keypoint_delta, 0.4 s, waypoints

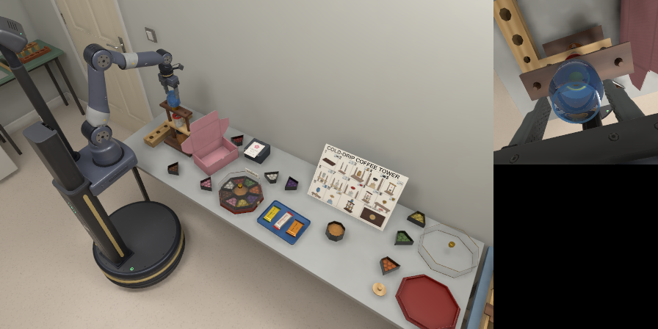R -455 1087 1561, 0 100 0, 80 0 -60, 70. Base. Camera 1476, -3 73 68, 100 4 0

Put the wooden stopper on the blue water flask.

R503447489
